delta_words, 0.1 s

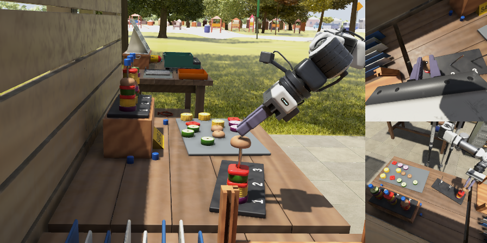R 139 223 790, -70 71 13, 19 0 98, 17. Base. Camera 403, 1 26 97, 100 -3 0

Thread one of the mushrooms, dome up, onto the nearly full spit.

R down 4 B500500500
